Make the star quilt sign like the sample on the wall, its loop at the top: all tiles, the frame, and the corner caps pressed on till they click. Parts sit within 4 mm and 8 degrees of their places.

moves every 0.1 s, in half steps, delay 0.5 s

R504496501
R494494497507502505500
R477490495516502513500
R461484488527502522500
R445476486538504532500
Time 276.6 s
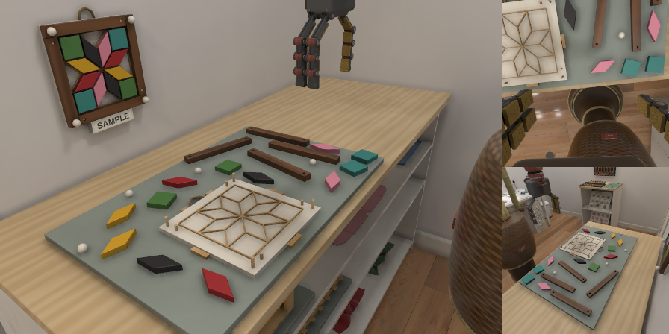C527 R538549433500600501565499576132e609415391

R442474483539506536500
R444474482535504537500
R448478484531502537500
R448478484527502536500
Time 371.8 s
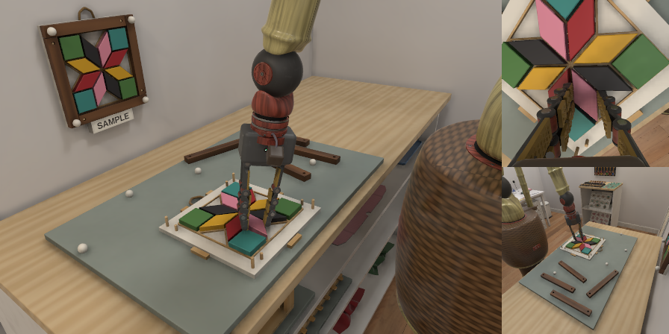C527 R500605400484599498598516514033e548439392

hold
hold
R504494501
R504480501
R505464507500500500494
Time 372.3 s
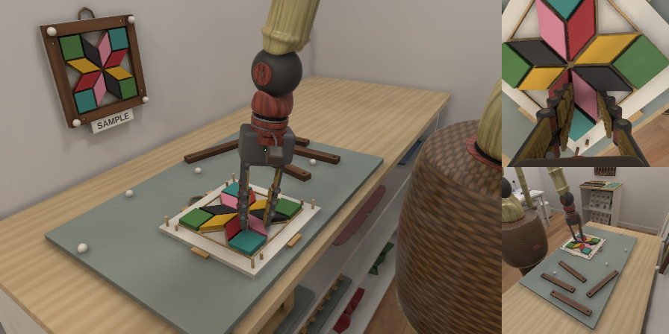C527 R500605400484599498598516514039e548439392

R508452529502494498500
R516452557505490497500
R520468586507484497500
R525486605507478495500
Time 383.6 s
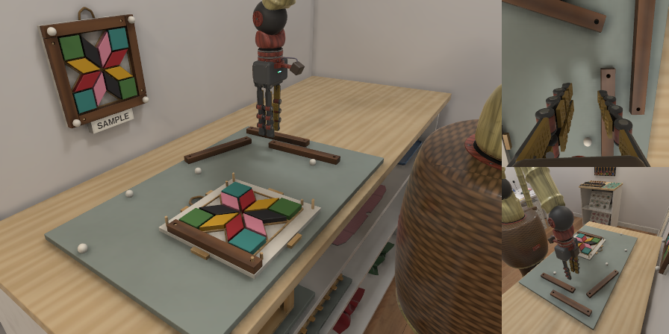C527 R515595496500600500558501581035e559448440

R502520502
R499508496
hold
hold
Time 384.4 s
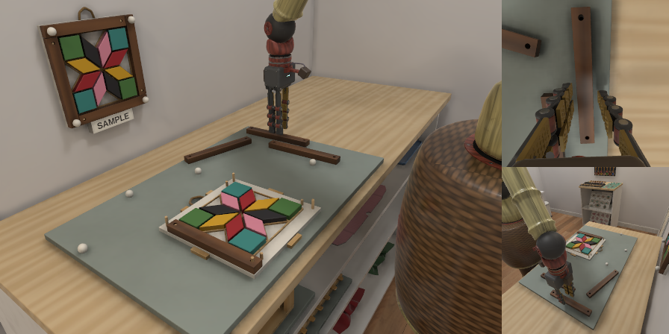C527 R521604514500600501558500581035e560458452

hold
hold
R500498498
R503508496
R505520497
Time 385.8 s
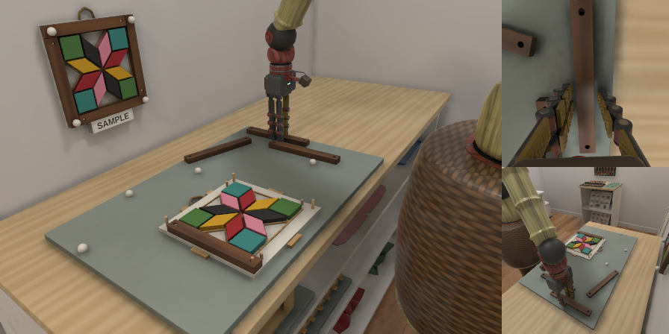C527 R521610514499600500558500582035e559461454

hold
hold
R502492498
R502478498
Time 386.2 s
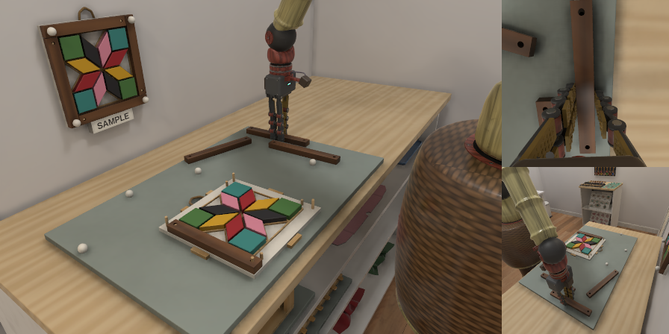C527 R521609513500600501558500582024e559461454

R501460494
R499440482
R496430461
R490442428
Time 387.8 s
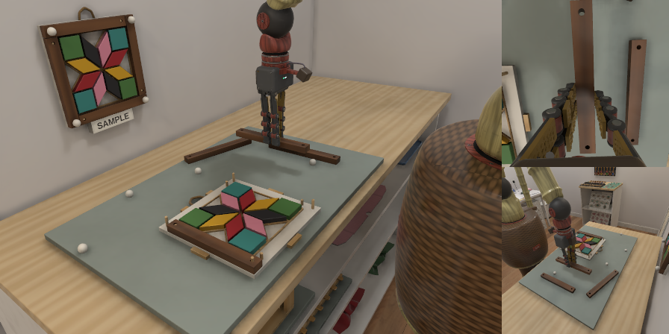C527 R514594465499600502559499581024e558437422

R494522447
R498524473
R499518492
R502508500
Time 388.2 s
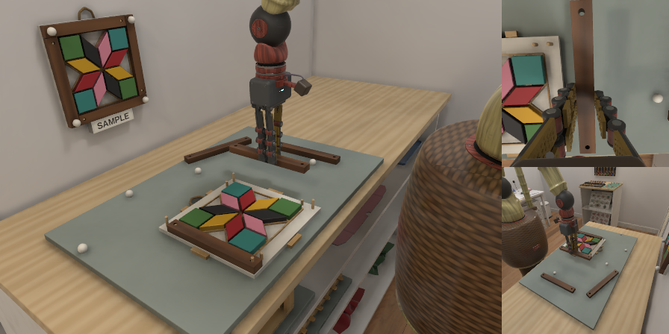C527 R510594441500600502559499581024e555434410

hold
hold
hold
hold
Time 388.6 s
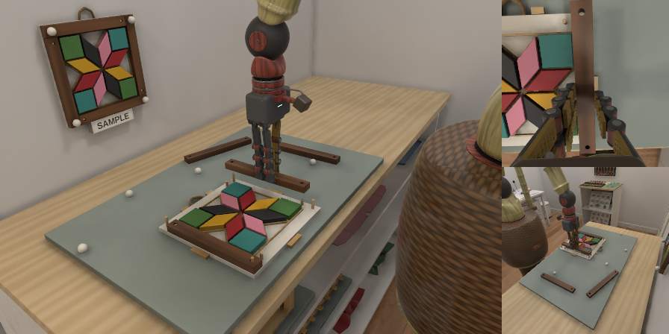C527 R508598431500600501559499581024e552437408

hold
hold
hold
R504496503
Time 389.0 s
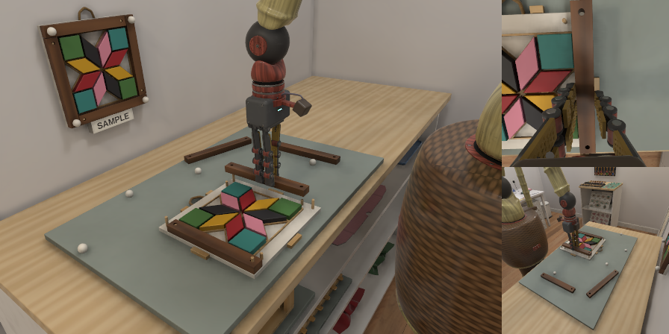C527 R508599431499600501559500581024e552437408

hold
hold
hold
R504498499
R506502499
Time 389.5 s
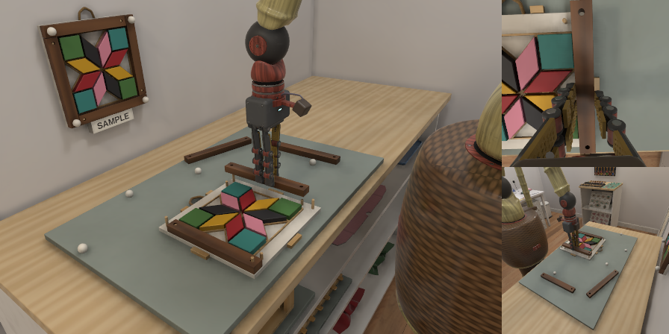C527 R508599431500600501559500581024e552437408

R504506499
R504508499
R502508500502502502500
R502508500
R502508500500500500500
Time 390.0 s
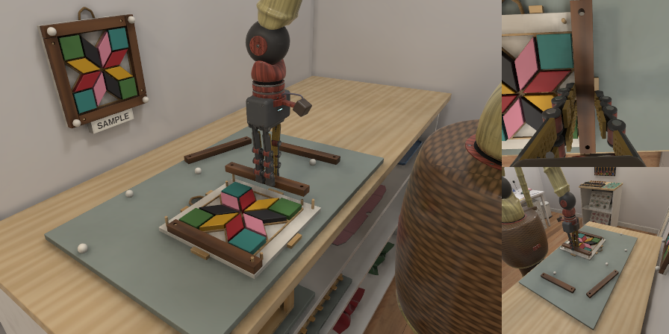C527 R509600431499600501559500581024e551437408

R502508500
R502508500
R504508501
R504506501
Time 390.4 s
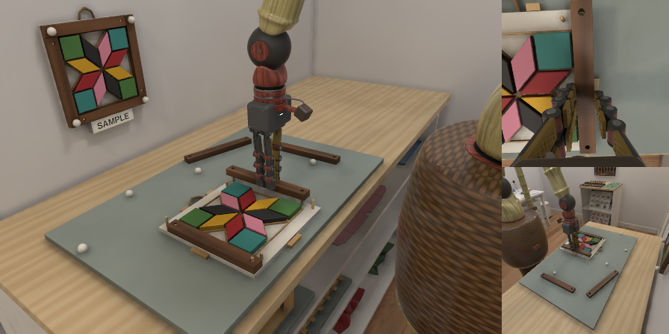C527 R509602431499600501560500580024e550439409

R502508500
R502508500
hold
hold
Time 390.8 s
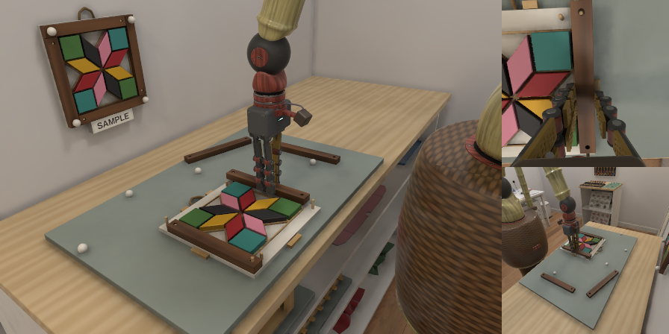C527 R509605431499600501560500580024e549440410

R502498500500500500510
R502498500500500500507
hold
hold
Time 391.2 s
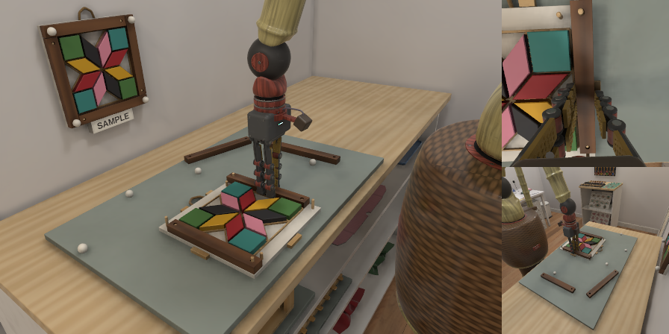C527 R509607431499600501560500580024e547442410

hold
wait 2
R504486501
R504468501500500500504
R510452514
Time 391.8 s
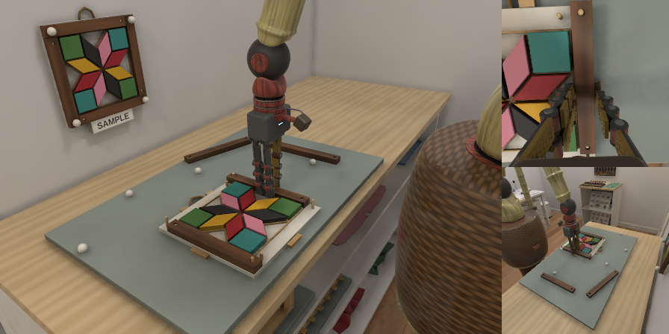C527 R509607431499600501560500580031e547442410

R519440537
R533450565
R543474591500500500500
R549492606
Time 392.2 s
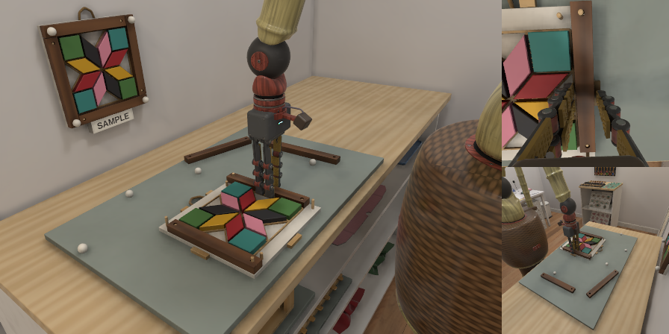C527 R509604431500600501560500580031e549440409

R551498609
R551498607
R553498607502498500500
R551500605
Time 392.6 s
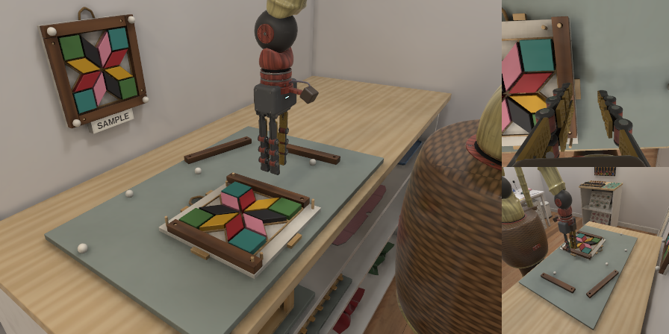C527 R515595444499600501559500580035e558435414

R550506598
R539518581
R526534554
R514536528502500498500
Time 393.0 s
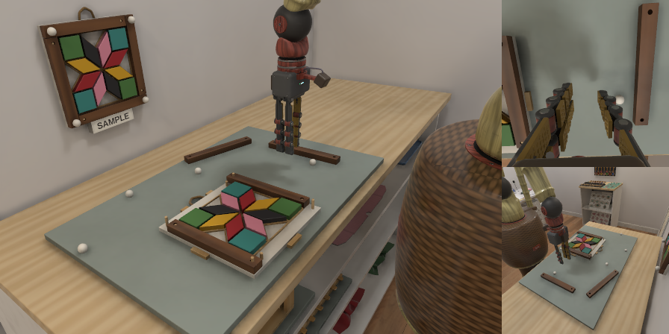C527 R526595468499600500559501581035e564437426

R505528509
R502514498
hold
R500498498
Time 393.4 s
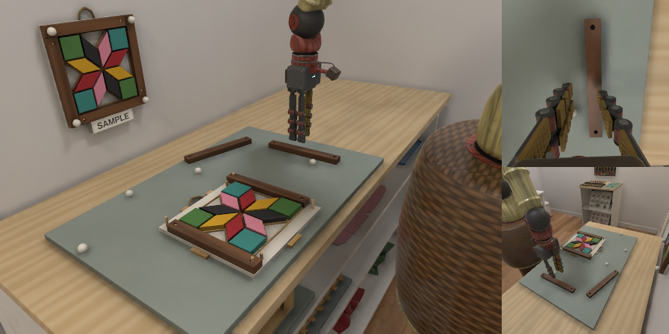C527 R534599485499600500559501581035e567442437

hold
hold
hold
hold
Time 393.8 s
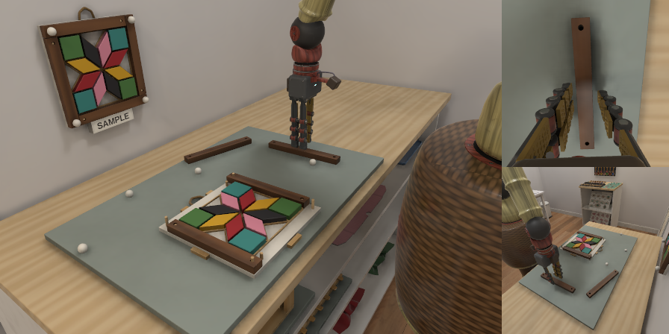C527 R535604486499600501559500581035e566445439

hold
R501498496
hold
R500496498
hold
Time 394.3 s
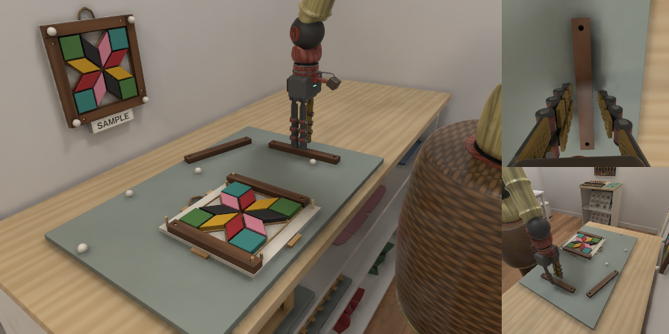C527 R534604486499600501559500581035e566445439

R500500498
R502512498
R502522498
R502522500
R500516500500498500465
R502508498
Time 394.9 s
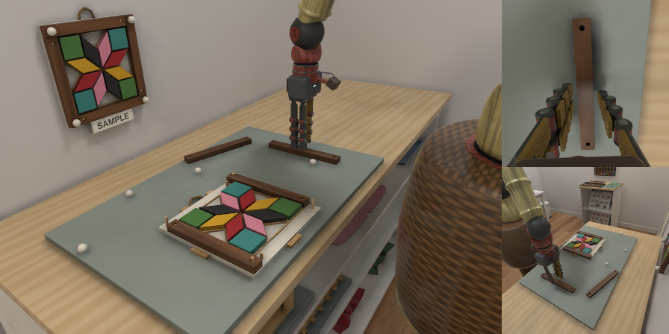C527 R534604486499600501559500581035e566445439

R503500496500500500500
hold
hold
hold
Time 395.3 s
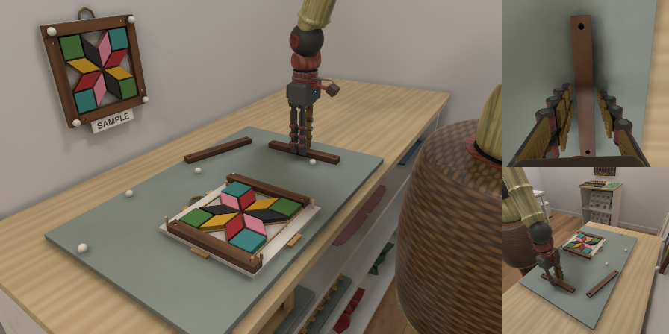C527 R534609486499600501558500581035e564449442

hold
hold
hold
hold
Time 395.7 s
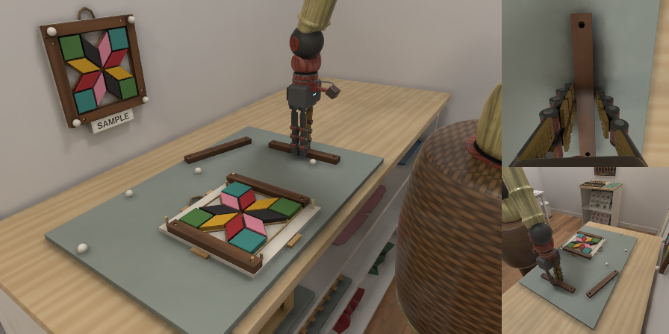C527 R534609486499600501558500581025e564449442

R500492498
R500476498
R501456494500498500500
R498436475500490500500
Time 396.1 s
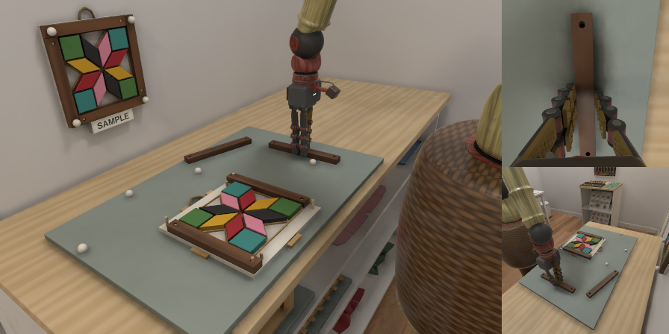C527 R534609486499600501558500581024e564449442

R491430450500478500500
R484448417500464498500
R480472390498452498500
R476490377498444500500
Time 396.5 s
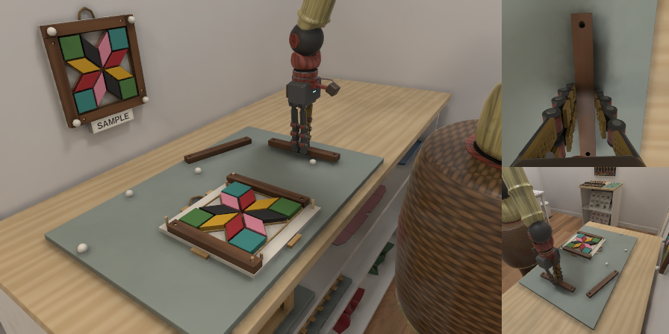C527 R534605486499600501558500582024e566446440

R476496377498438500500
R478500377498432500500
R478500377498430500500
R478498375498430502500
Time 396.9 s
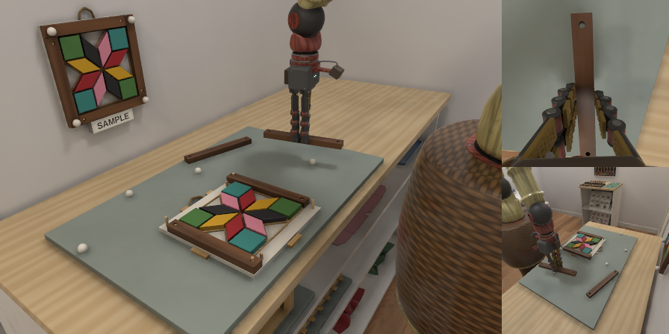C527 R531594469500600501535499594024e567436426

R478496377498430502500
R478498377498432500500
R478500377496436499500
R479500384496444501500
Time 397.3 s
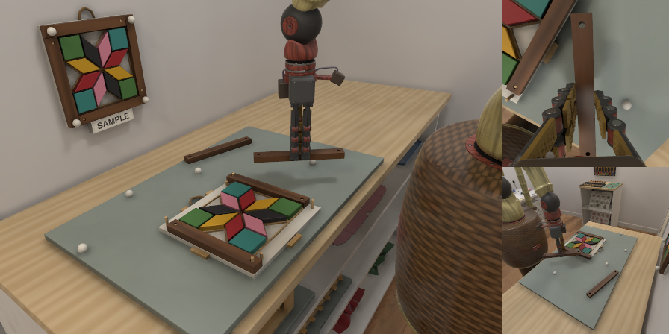C527 R525594443500600502487498599024e564432412

R481500394498454502500
R486512417498466500500
R490522442496478499500
R496526471496488501500
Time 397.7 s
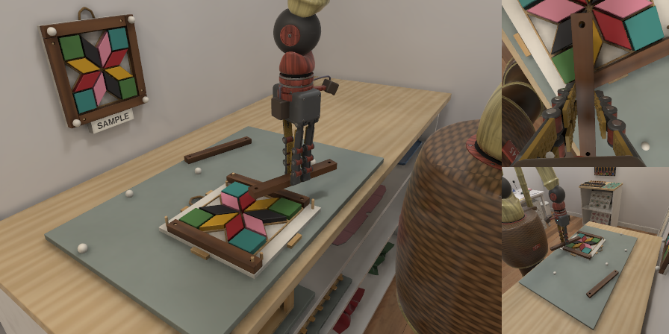C527 R520594416500600502440499580024e560430397

R501520492
R502510500
hold
R502496500
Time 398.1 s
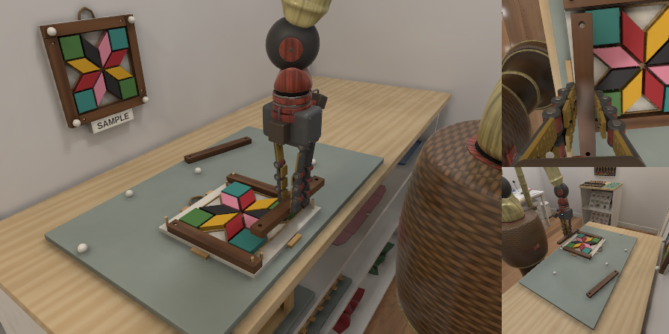C527 R516597397500600502421499561024e556431388

hold
hold
hold
hold
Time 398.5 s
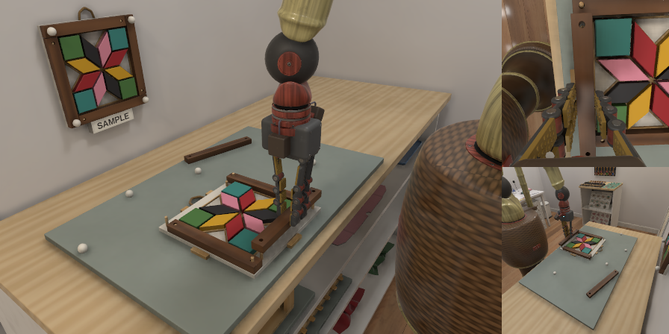C527 R516600396499600500420499560024e554433389

hold
R504496503
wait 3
R502500498
R502502498
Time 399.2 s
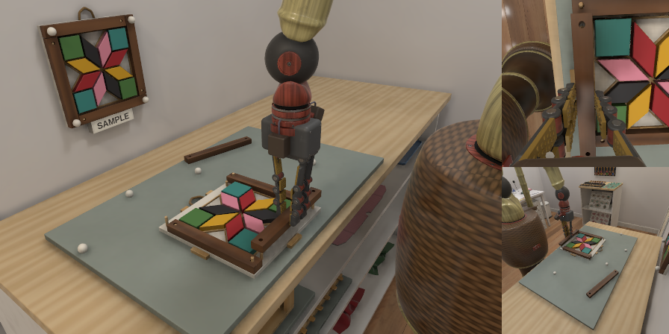C527 R516600397499600501420499560024e554433389

R502504498
R502504500
R504506501
R504508501
R502508500
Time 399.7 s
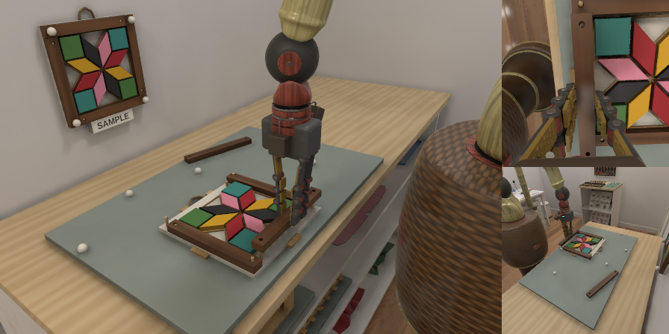C527 R516600397500600501420499560024e553433389

R502508500
R504508501
R504510501
R502508500
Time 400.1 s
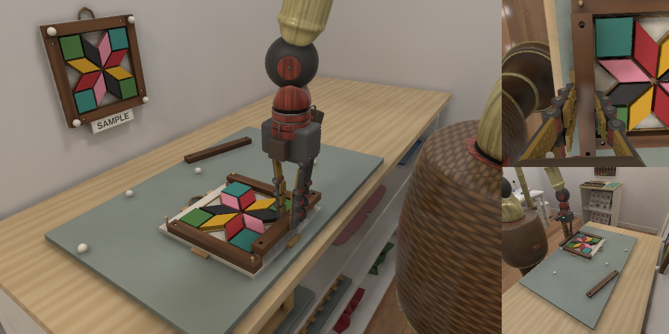C527 R516602396499600501420499560024e552435389

R502508500
R502506500
hold
hold
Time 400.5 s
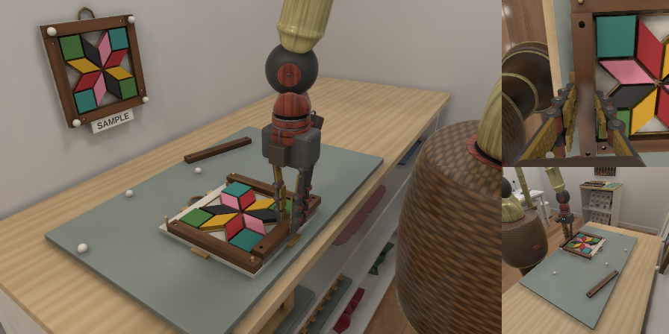C527 R516605397499600500420499560024e550437389

R502500500500500500510
R502500500500500500507
hold
hold
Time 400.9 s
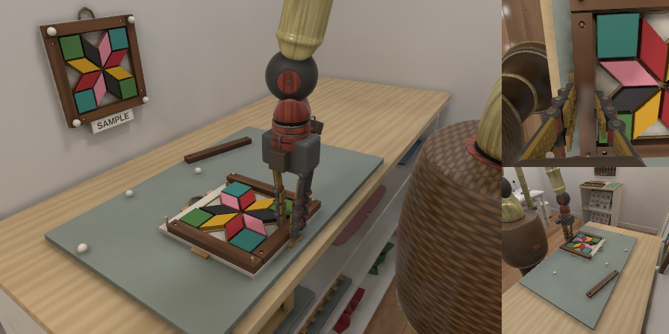C527 R516607397500600500420499560024e548438390

hold
hold
R504490501
R504472501
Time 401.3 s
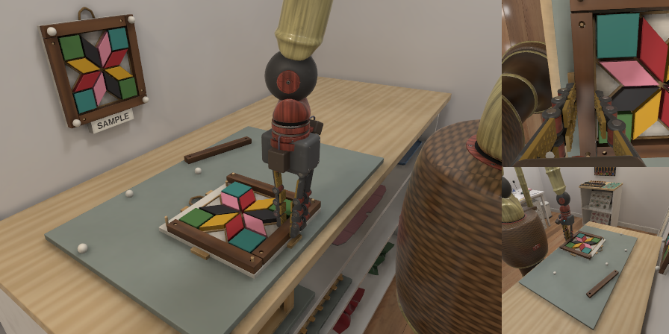C527 R516607397500600500420500560025e548438390

R499456508500500500504
R489444533500502500500
R481446562500504500500
R466464592500506500500
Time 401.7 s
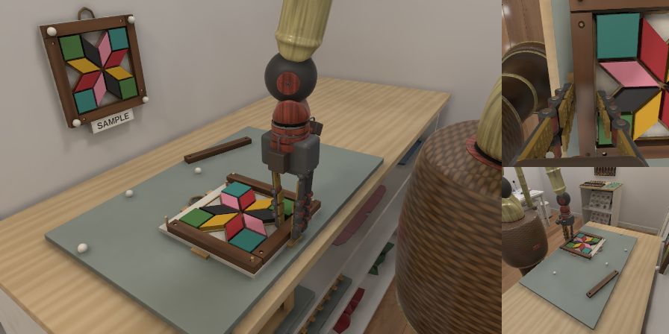C527 R516607397500600500420499560031e549438390

R459486611500508500500
R454496621500510500500
R456498621502512500500
R458496619502512500500
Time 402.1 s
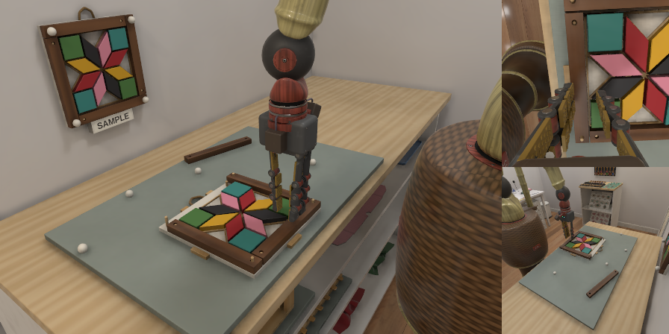C527 R513596403499600501421499561033e556432392

R460496617502512500500
R458498619504512501500
R456498619504512501500
R454498621502512500500
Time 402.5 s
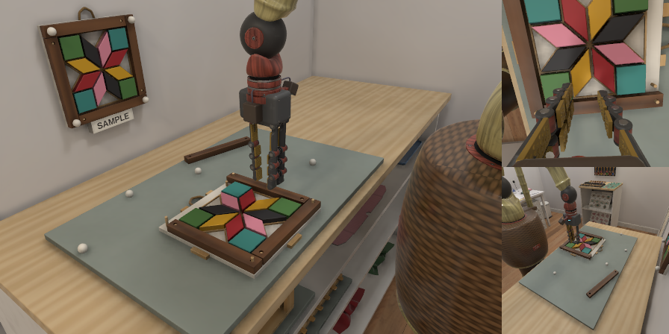C527 R503595429500600500425500566035e552435405

R456498621502512500500
R458498619502512502500
R458498617502510502500
R459502611502510500500
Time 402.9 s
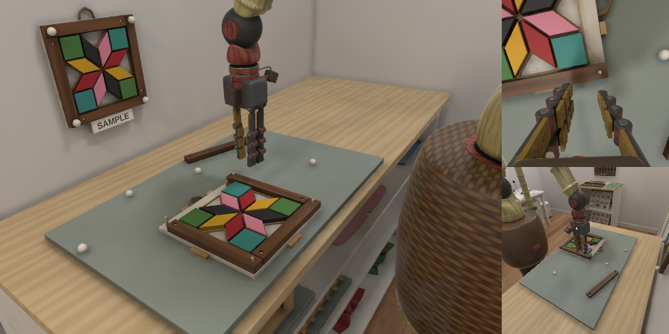C527 R494595455500600500431500573035e548442418

R465510598504508501500
R475526571504506503500
R486536540
R496534516
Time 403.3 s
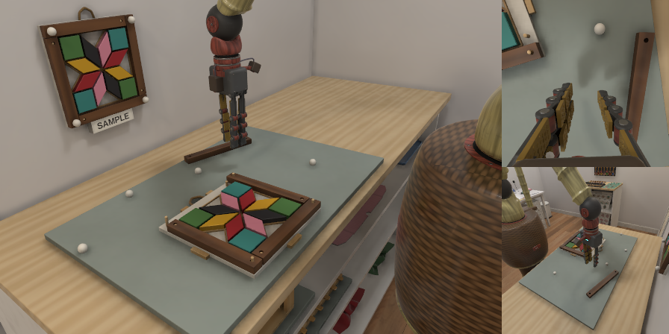C527 R484595481500600499438500578035e543453432

R499520504
R502508498
R502500498
hold
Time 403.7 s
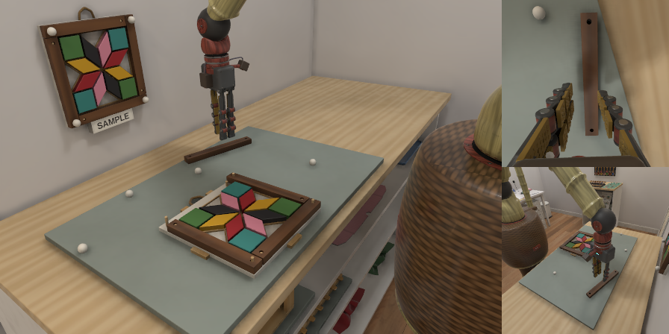C527 R478601497500600500442500581035e539464441

hold
R502510500
R504522501500502500500
R504526501
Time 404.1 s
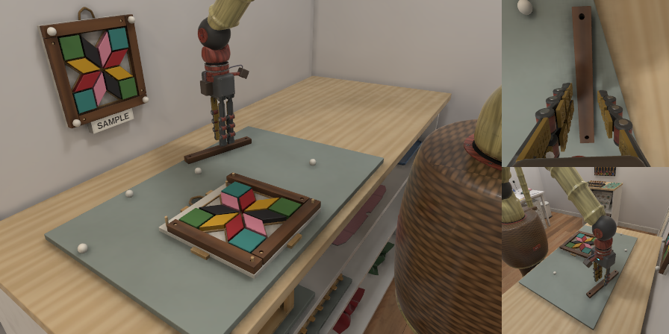C527 R478604498499600501442499581035e538466442

R502518500500500500465
hold
hold
R502496498
hold
